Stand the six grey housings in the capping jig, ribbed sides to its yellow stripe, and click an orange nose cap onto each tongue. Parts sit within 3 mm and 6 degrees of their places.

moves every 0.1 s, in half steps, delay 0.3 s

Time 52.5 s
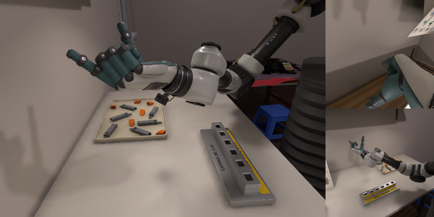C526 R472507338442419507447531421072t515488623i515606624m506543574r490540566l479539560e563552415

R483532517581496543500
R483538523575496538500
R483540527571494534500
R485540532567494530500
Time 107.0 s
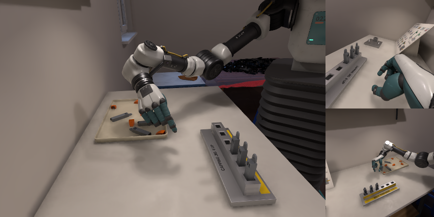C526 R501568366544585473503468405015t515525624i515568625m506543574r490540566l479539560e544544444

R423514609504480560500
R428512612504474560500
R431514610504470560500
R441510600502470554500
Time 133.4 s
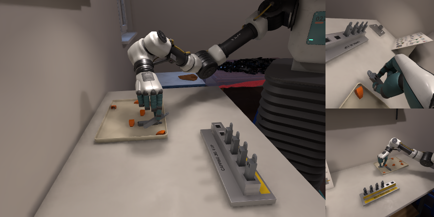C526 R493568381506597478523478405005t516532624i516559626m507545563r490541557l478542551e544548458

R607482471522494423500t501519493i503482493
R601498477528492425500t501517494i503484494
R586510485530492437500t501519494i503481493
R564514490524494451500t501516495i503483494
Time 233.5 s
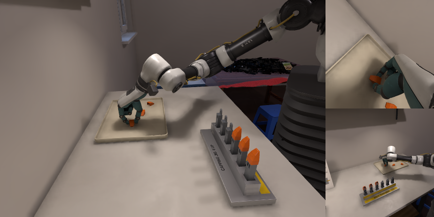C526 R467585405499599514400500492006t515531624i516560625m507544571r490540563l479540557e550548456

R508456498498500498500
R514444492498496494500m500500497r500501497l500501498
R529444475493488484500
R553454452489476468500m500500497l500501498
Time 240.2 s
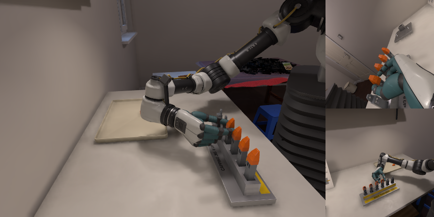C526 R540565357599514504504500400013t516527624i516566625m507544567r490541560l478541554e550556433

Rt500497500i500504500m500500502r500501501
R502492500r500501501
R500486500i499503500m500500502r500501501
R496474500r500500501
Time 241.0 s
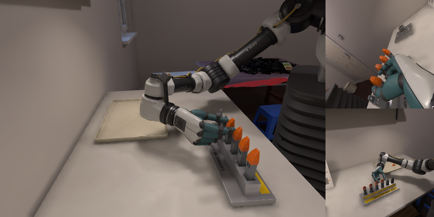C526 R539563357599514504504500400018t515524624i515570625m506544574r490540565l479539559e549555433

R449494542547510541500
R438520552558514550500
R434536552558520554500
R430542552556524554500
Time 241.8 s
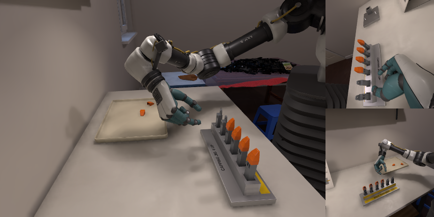C526 R519563370585553506479544413018t515524624i515570625m506543574r490540566l479539559e542543441

R422526567546538559500
R426524576546540559500
R435520586544538557500
R443518598544538557500
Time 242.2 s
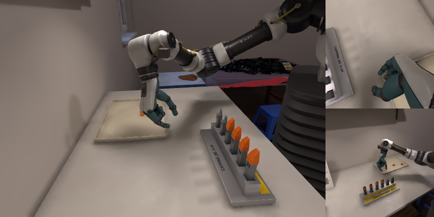C526 R501571382559579512441554440018t515524624i515570625m506543574r490540566l479539559e543543444

R449514610546538557500
R463508605544532551500
R473500595539524545500
R484496573531516533500
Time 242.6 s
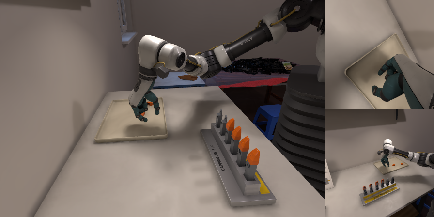C526 R485576400529592527410536477018t515524624i515570625m506543574r490540566l479539559e546546449

R492494550523510523500
R497496530515506516500
R501496518508504508500
hold
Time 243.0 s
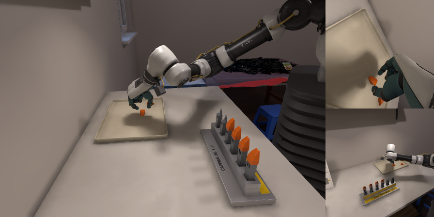C526 R477577419507588547400508501018t515524624i515570625m506543574r490540566l479539559e550548456

R502496504502500502500
R502498500
R502498500500500500500
hold
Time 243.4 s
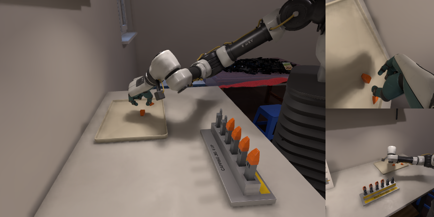C526 R476576424503585553400501504018t515524624i515570625m506543574r490540566l479539559e552548458

R502500500
R502506498
R502516498
R502524498
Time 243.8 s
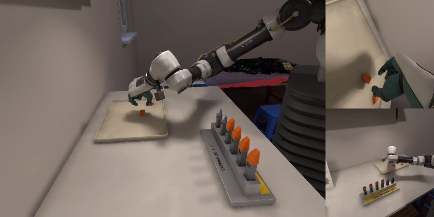C526 R476577424502585553400500504018t515524624i515570625m506543574r490540566l479539559e552549458

R502528500
R502526500498498500500
R502520500
R502512500500500500500
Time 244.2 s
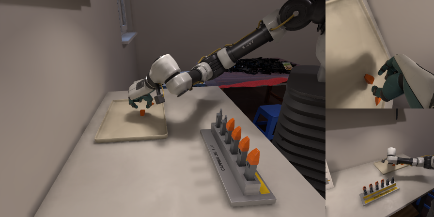C526 R476580424503585553400500504018t515524624i515570625m506543574r490540566l479539559e553551456

R502504500
hold
hold
Rt500504500i500495500
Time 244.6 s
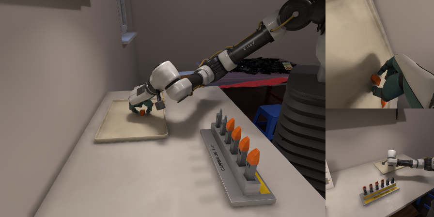C526 R476585424502585553400501503018t515524624i515570625m506543574r490540566l479539559e555554455

hold
Rt500504500i500495500
Rt500503500i501495500
Rt500503500i501495500
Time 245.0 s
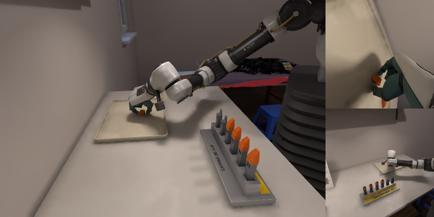C526 R476585424502585553400501504017t515524624i515570625m506543574r490540566l479539559e555554455

Rt500503500i501494500
Rt500503501i501494500
Rt500499500i500497499
Rt501511496i502486495m500500499r500500499l500500499
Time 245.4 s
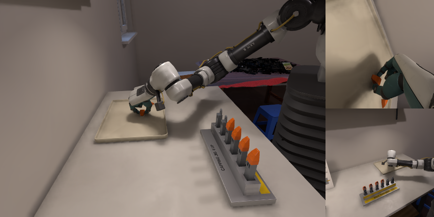C526 R475585424502585553400500504009t515529624i515564626m506543574r490540566l479539559e555554455

Rt503524491i505476490m500500497r500500497l500500497
Rt503526490i504477490l501500497
Rt503526490i502476489m500500497r500500497
R502502500t507528488i500473487m500500497r500500497l501501498
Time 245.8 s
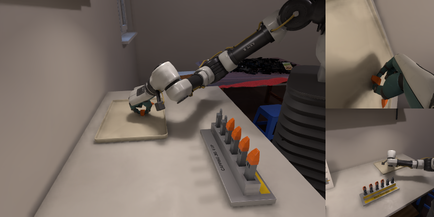C526 R475585424502585553400500504008t515529624i515561625m506543574r490540566l479539559e555554455

R502490500t507522492i504480492m500500497l501501498
R502480500t505518494i503484494m500500497r500500497l500500498
R502470500t503514496i502487496m500500497r500500497l500500498
R506460494498500498500m500500497l500500498
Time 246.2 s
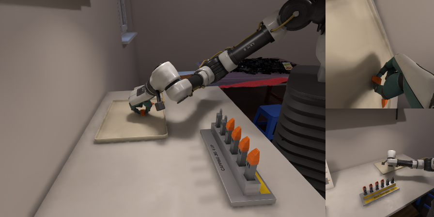C526 R476585424502585553400501504006t514531624i516560625m506544569r490540561l479540555e555554455

R511456482494498494500m500500497r500501498l500501498
R519462461485494484500m500500497l500501498
R528472441479492475500
R537484421473486467500m500501498r499501499l500501499
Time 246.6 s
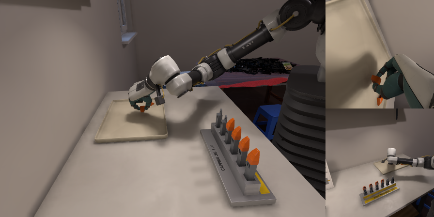C526 R476581424503585552400501504007t516531624i516561625m506544566r491540559l479540553e553551456

R547490398465480461500
R550494386463474457500t502516495i502485495r499501499
R554494380461470457500t503520493i503481493r500502499
R554494380459468457500t503523492i504478491
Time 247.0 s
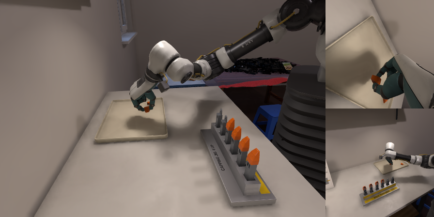C526 R483576409516591539402520494007t516531624i516561625m507544563r490541557l478542551e550549452

R556494380459466459500t503526490i504475489
R558496380459466459500t503528488i503472487
R560496382459466461500t505531486i502469484
R564494384457466461500
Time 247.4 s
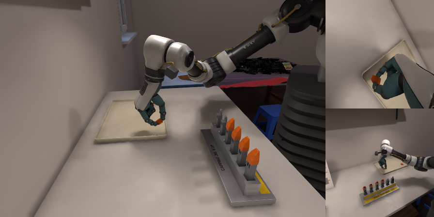C526 R493575387536591522414541469006t516531624i518561625m507545562r490543556l478542551e548552439

R567494390459468465500
R565492400463472469500i505470485
R559490414469476475500
R548488434477480481500
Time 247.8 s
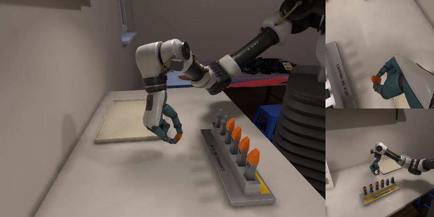C526 R508574359560580507443548433006t515532624i516561625m507545562r490543556l478542551e548554425

R535490455484486487500t505527488i504472487
R523492471490492490500t504520493i502480492m500501500r500501499
R514494486494496494500t504513496i501486495l500500499
R510496492496498498500
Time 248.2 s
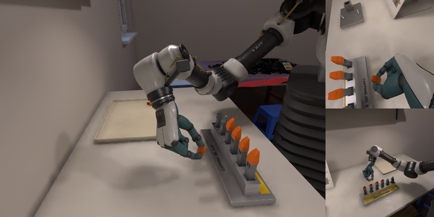C526 R518573344571570504462542418006t515532624i517561625m507545562r490543556l478542551e550555413

Rt502514496
Rl500500501
hold
hold
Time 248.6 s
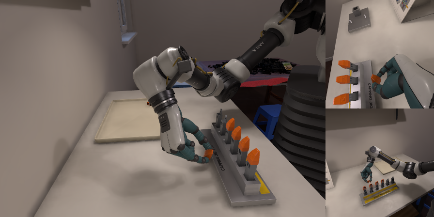C526 R522572339574567503468539414007t518531624i515561625m507545562r490544555l478542550e551555410

B498499500
Rt499515495 B493495500
B486489500
B478483500
B471478500
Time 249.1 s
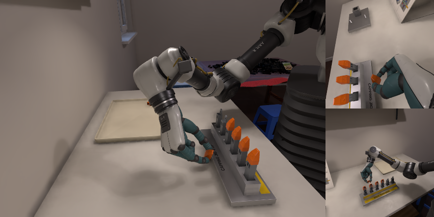C526 R522572339574567503468539414007t518531624i515561625m507545562r490544555l478542551e551555411

B466475501
B463472501
B461471500
B460470500
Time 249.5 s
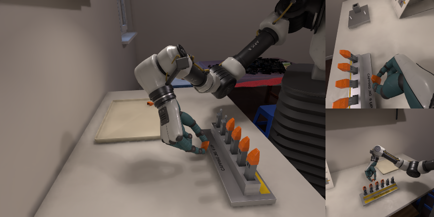C526 R521572350574567503468539414007t516531624i515561625m507545562r490544555l478542551e550555422

B461471500
B464472501
B468476500
B474481500
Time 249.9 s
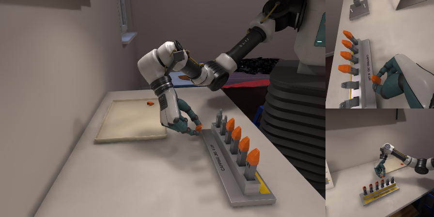C526 R521572370574567503468539414007t516531624i515561625m507545562r490544555l478542551e550555441

B481485500
B488490501
hold
hold
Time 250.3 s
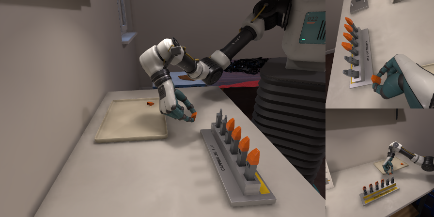C526 R520572388574567503468539414007t516531624i515561625m507545562r490544555l478542551e550555458

hold
hold
hold
hold
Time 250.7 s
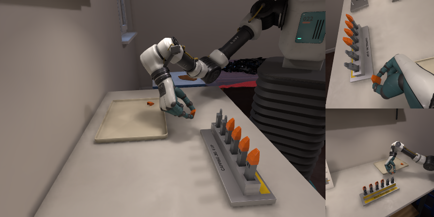C526 R520572391574567503468539414007t516531624i515561625m507545562r490544555l478542551e549555462

hold
hold
hold
R508490494496498498500
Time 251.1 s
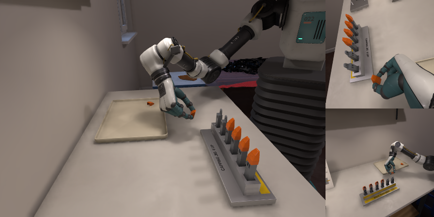C526 R520572391574567503468539414007t516531624i515561625m507545562r490544555l478542551e549555462

R514482486492494496500
R523470469486486494500
R531458455480482491500
R544442441472476485500
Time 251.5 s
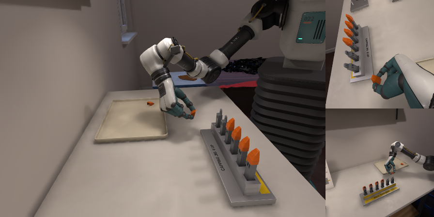C526 R521572390574567503469538413007t516531624i515561625m507545562r490544555l478542551e549555462

R552438434465474483500
R556450436465474483500
R550470446468476485500t500516495i503484495r500499500
R543488459474482489500t499514495i502486495
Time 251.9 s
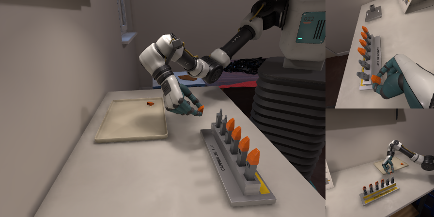C526 R527564382579562503482528406007t516531624i515561625m507545562r490544555l478542551e549553455

R531498471482488495500
R522502485488494496500t501514496
R514500494
R508500498498500500500
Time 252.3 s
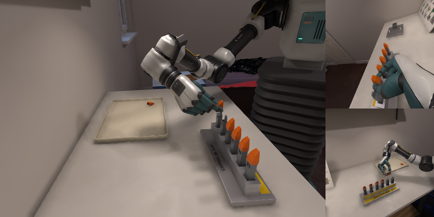C526 R537557370584554504501506400007t515531624i516561625m507545562r490543555l478542551e551550446

hold
hold
Rt503515496i502487496
hold
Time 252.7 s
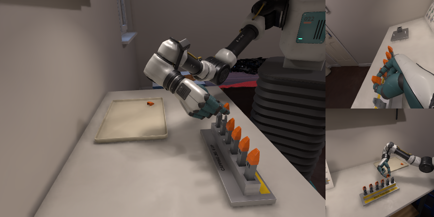C526 R540558368585553504504501400007t514531624i515561625m507545562r490543555l478542551e553551445

R502494502506504500500
R500490502516510497500
R498490502518512497500
R500492500512506498500
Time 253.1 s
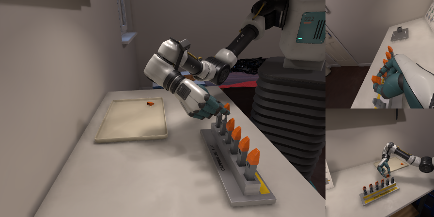C526 R540558368585553504504501400007t514531624i515562625m507545562r490543555l478542551e553551445

hold
hold
hold
R504500502
